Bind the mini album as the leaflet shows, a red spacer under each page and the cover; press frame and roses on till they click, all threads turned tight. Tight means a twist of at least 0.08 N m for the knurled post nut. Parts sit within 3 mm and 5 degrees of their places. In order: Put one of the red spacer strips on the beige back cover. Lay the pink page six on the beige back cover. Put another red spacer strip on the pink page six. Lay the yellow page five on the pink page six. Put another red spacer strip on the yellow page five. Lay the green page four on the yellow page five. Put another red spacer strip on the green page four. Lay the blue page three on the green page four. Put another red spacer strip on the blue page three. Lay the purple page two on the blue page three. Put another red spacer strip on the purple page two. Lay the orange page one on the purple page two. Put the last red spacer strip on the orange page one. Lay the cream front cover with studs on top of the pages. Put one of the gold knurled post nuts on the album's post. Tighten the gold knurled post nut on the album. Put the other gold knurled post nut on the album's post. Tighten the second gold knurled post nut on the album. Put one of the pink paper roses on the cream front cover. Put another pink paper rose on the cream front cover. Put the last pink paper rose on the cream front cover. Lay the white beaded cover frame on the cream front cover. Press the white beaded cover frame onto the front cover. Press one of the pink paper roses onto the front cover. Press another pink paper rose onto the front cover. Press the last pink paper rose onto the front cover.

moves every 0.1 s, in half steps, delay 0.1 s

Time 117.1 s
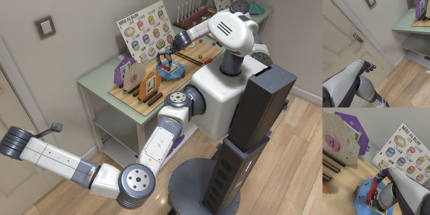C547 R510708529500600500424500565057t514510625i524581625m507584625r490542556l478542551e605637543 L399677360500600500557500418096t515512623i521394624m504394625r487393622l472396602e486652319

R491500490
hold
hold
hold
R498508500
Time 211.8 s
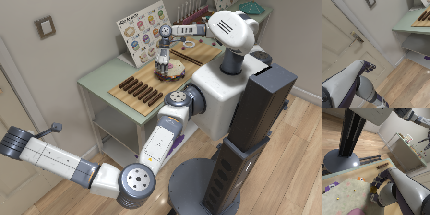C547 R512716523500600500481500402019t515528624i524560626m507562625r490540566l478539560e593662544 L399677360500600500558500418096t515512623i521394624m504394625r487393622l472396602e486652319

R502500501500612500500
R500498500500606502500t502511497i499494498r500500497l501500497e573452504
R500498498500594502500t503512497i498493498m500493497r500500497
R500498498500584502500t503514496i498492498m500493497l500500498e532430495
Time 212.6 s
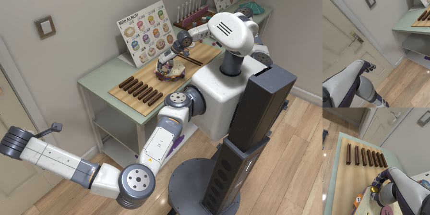C547 R513716523500600500401500484014t514531624i523560625m506559625r490540559l479539554e613645545 L399677360500600500557500418096t515512623i521394624m504394625r487393622l472396602e485653319

R500498498500586500500t503514496m500494497r500501498
R500498500500594500500t503516495i499493497m500492496r500501499l500501499
R498498499502604500500i499492497r500501499l500501499
R498498499500610500500l500501499e417508495
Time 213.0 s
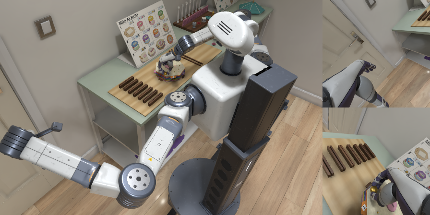C547 R513716523500600500410501544014t514531624i524560625m507560625r490541557l478541552e608650546 L399677361500600500557500418096t515512623i521394624m504394625r487393622l472396602e486652319

R498498499502616500500r499501499
R498498500502616500500e386506479
R498498499501616498500
R498498499500616498500e393486465
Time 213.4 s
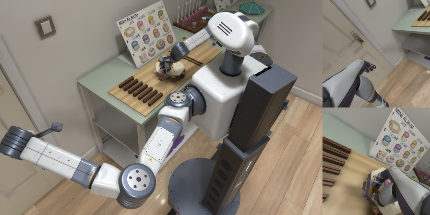C547 R513716523500600500457500590014t513531624i524560625m507560625r490542556l478542551e593651544 L399677360500600500557500418096t515512623i521394624m504394625r487393622l472396602e485652319

R498498499500616498500e399454456
R498496499501614498500e409454453
R498498499501614496500t505515495i498493498r500501500e421458453
R498498500500610498500t504512497i499495499m499494498e432462454
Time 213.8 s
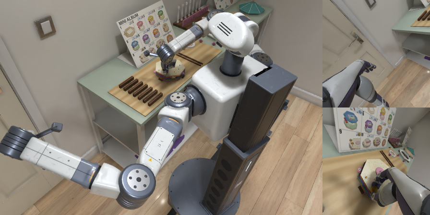C547 R513716523499600500532500595014t513531624i524560625m507560625r490542556l478542551e575645537 L399677360500600500557500418096t515512623i521394624m504394625r487393622l472396602e485653319

R498496500500586498500t501504499i500498499m500498499e452462462
R498496500500556498500t500499500i500501500m500501500r500499500e471472474
R500498500498526499500t500497500i500503500m500503500
Rt501495500i500505500m500504500
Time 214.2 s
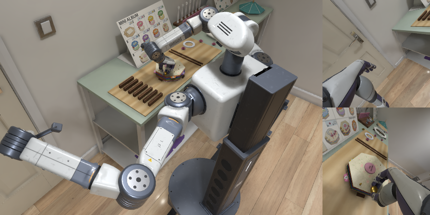C547 R512716523500600501578500562016t513530624i524561625m507561625r490543556l478542551e565639529 L399677360500600500557500418096t515512623i521394624m504394625r487393622l472396602e486652319

R500500498
Rt501498500m500504500r500500502l500499501
Ri500502500r500500504l500499504
Rt501500500r500499503l500499503
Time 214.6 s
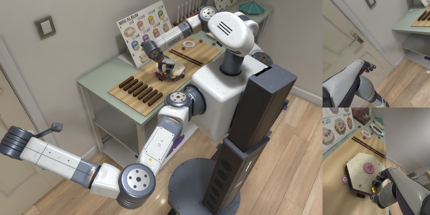C547 R512716523500600500581500559025t514526624i524566625m506566625r490542557l478541552e564639529 L399677360500600500557500418096t515512623i521394624m504394625r487393622l472396602e486652319

R500500500500494500500m500501500r500499506l501499505
R500500500500458500500l501500503
R500500500500416500500i499501501r500499504l500500503e529468508
R502498500500390500500r500500502l500500502
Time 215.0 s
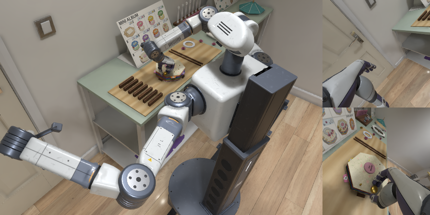C547 R512716523500600500575500566027t514526624i524567625m506568625r490541563l478540557e565638529 L399677360500600500558500418096t515512623i521394624m504394625r487393622l472396602e486652319

R502498500500382500500r500500502
R502500500500382500500e570470527
R500500500500384500500
R500500500500384500500l501499501e591482530
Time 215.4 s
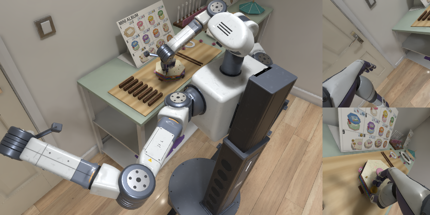C547 R512716523500600500509500600027t514526624i523568626m506568625r490540566l478540559e576631533 L399677360500600500557500418096t515512623i521394624m504394625r487393622l472396602e485653319

R500500500500384500500
R502500500498384500500e603500527
R502500500499386502500e602496521
R502500501499388502500
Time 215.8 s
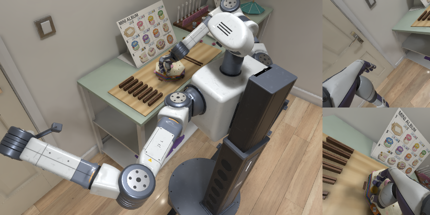C547 R512716523501600500436501577027t514526624i523568626m506568625r490540566l479539559e594629539 L399677360500600500557500418096t515512623i521394624m504394625r487393622l472396602e485653319

R500502502498394500500t501501501i500496500m500497500e553478498
R499500502498418500500t501504501i500493500m500495500
R497498503499444502500i500493499m500495500e511486495
R497500503500472502500t500506500i500493500m500495500
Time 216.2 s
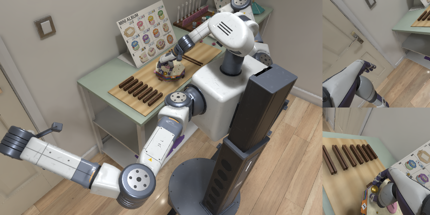C547 R513716523501600500402501518023t515527625i523564626m506565625r490540566l479539559e605626539 L399677360500600500557500418096t515512623i521394624m504394625r487393622l472396602e485652319

Rt500506500i500494500m500494500
R500500502500498500500t500501500i500499500m500497500
Rt500510497i499496498m500496498r500500499
R500502500500520500500t501521493i498490496m499491495r500500497l500500498e509526510
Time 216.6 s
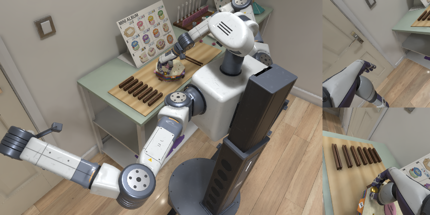C547 R512716523500600500400500505016t516529625i524560626m507561626r490540566l479539559e606626539 L399677360500600500557500418096t515512623i521394624m504394625r487393622l472396602e486652319

R500502502500546500500t502530488i498486494m499487493l501500497
R500500502500568500500i498486494r500500497
R499498502500574500500t503529488i497486494m499485493r500500497l501501497
R499498502500576500500r500500497
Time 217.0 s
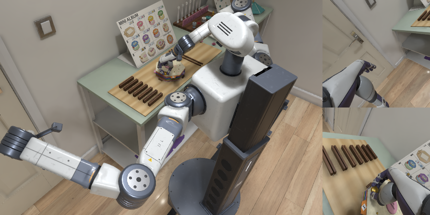C547 R513716523500600500405501530012t515532624i524558625m506561625r490540563l479539557e606631541 L399677360500600500557500418096t515512623i521394624m504394625r487393622l472396602e485652319

R499500502500574500500t504529488i497487495r500500497l500500498
R499500502502562500500t505529488r500500497l500500498
R500500502502548500500t505526490i498488496m500487494
R500498502500528500500t503512497i499495499m500494498r500501500
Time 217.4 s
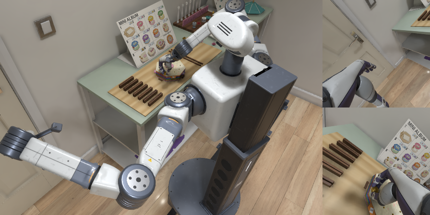C547 R512716523500600500429500571012t512532624i523557625m506561625r490540559l479540554e598633541 L399677360500600500558500418096t515512623i521394624m504394625r487393622l472396602e485652319

Rt501500500i500501500m499500500r500500502l500500501
Rt502498500i500504500m499502500
Rt502496500i500505500m500504500
Rt502495499i500509499m500507499r500500502l500500502
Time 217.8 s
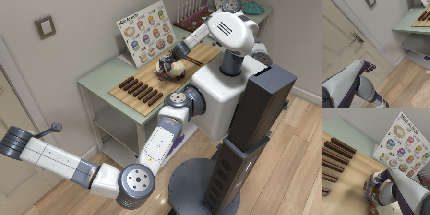C547 R512716523500600500439500579017t512529625i524559625m505562626r490540560l479540554e595633541 L399677360500600500557500418096t515512623i521394624m504394625r487393622l472396602e485652319

R500500498500500500500t502495500i500508500m501504500
Rt502498500i500505500r500500502
Rt501500500r500500502l500500502
Rr500500502
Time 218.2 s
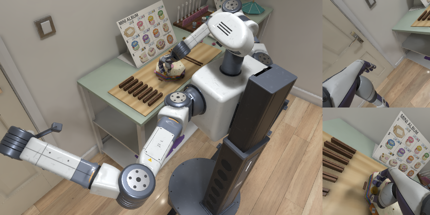C547 R512716523500600500439500579029t515524624i524568625m506568626r490540563l478540556e595633541 L399677360500600500557500418096t515512623i521394624m504394625r487393622l472396602e485652319

Rt500501500r500500502l500500502
Rr500500502
Rl501500501
Rl501500501
R500500500500488500500e508494500
R500502500500454500500l500499501
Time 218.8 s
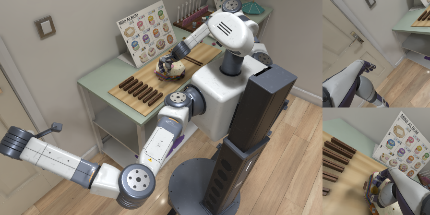C547 R512716523500600500438500579027t515525624i524568625m506568626r490540566l479540559e595633541 L399677360500600500557500418096t515512623i521394624m504394625r487393622l472396602e485652319

R500500502500420500500e566496509
R502500501500402500500
R502500501500406500500t500505500i500496500m500495500
R500500502500428502500
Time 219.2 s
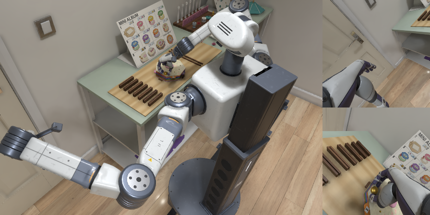C547 R512716523501600500408501538027t515526624i524568625m506567626r490540566l479539560e604632542 L399677360500600500557500418096t515512623i521394624m504394625r487393622l472396602e485653319

R501498504499454502500t500505500i500496500m500495500e528506504
R500500502498478500500t500499500i500496500m500495500
R500500502500492500500t500500499i500496501m500495500
R500500500i500496500m500499499
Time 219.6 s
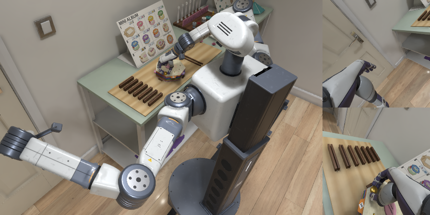C547 R513716524500600500401500511018t515528625i524561626m506560626r490540566l479539560e609633542 L399677360500600500558500418096t515512623i521394624m504394625r487393622l472396602e485652319

R502500500500506500500i500495500
R502500500500528500500t500501500i500498499m500498499
R502500500500552500500t501512498i499494498m500492498r500500499l500501499
R500500500500566500500t502520494i498490496m499489496r500500497l501500497
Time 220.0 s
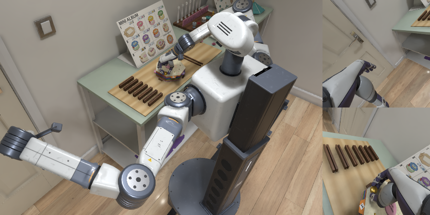C547 R513716524500600500402500521017t515528624i524560626m506560625r490540566l479539560e609633542 L399677360500600500557500418096t515512623i521394624m504394625r487393622l472396602e485652319

R500500500500570500500i498490496m499489495l501500497
R498500500500570500500t503519494i498489497m499488495r500500497l501500497e452502497
R500500502500568500500t505521493i497489496m500486494r500500497l501500497
R500498502500554500500t508524492i497488496m499485493r500500497
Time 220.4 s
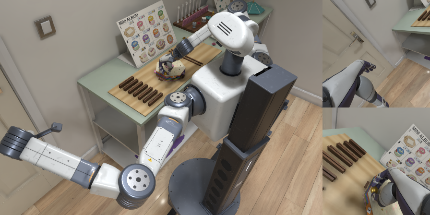C547 R513716523500600500422500563013t511531624i525557625m506559626r491540562l479539556e603636543 L399677360500600500557500418096t515512623i521394624m504394625r487393622l472396602e485652319

R500500502502538500500t507518494i498492497m499489495l500500499
R500500502502520500500t503505499i500498499m499497499r500500501l500500501
R502500500500508500500t501499500i500502500m501502500
Rt501497500i500504500m500504500
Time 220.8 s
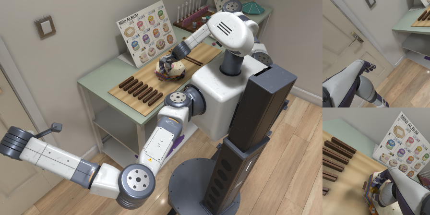C547 R513716524500600501438499579015t510530624i525558625m506560626r491540561l479539555e596636542 L399677360500600500557500418096t515512623i521394624m504394625r487393622l472396602e486652319

Rt501495500i500506500m500506500r500500501l500500501
R500500500t503493500i500509499m500508499r500500502l500500502
Rt504497501i499507500m500505500r499501503
Rt503501501r499501503l500500502
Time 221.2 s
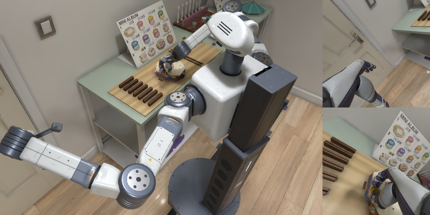C547 R513716524500600500439500579028t512524624i525566625m506567625r491540563l479539557e596636542 L399677360500600500557500418096t515512623i521394624m504394625r487393622l472396602e486652319

Ri499500501r500500502l500500502
Rt501501500
Rr500500501l500500501
Rt501500500
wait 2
R500500500500476500500e521492501
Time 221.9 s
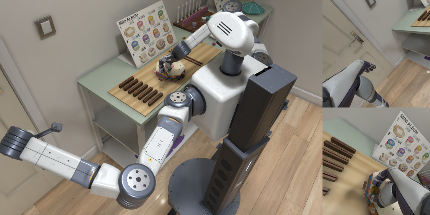C547 R513716524500600500438500579028t515526625i524568626m506569626r490540566l478539559e596636542 L399677360500600500557500418096t515512623i521394624m504394625r487393622l472396602e486652319

R500500500500438498500
R500500500500410500500
R502500500500402500500e565496505
R500500502500414502500t500506500i500493500m501494500
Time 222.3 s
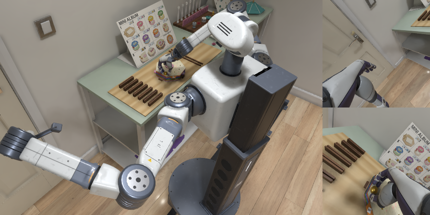C547 R513716523501600500416501554027t515526625i524568626m506568626r490540566l478539559e604636543 L399677360500600500557500418096t515512623i521394624m504394625r487393622l472396602e485653319

R500500500500438502500
R498500500498466500500t500506500i500493500m500494500e507488496
R500500500500484500500t500500499i500493499m500494499
Ri500498499m500494499
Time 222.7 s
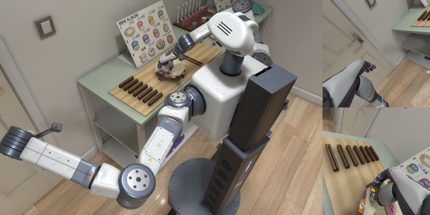C547 R513716523500600500401500512017t515530625i524561626m506562626r490540566l478539559e609633542 L399677360500600500557500418096t515512623i521394624m504394625r487393622l472396602e485653319

Rt500507499i499496499m500497499
R502500500498514500500t501519495i498492497m499494497r500500498l500500498
R502500500498538500500t502528491i498487496m499490495r500500497l501500497
R500500500500560500500t502522492i498489496m499491495r500500497
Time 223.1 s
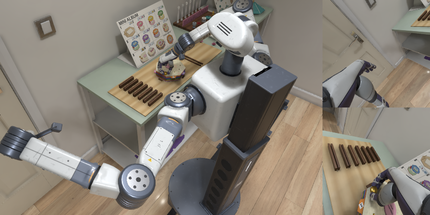C547 R513716524500600500401500513015t515530625i524559626m506560626r490540565l478539559e609633542 L399677360500600500558500418096t515512623i521394624m504394625r487393622l472396602e485653319

R498500500502568500500t504520493m500490495r500500497l501501497e467508501
R498498500502570500500i497489496r500500497
R499498502500570500500t506520493r500500497l500500498
R501500504500564500500t507521493m499489495r500500497l500500498e449498493
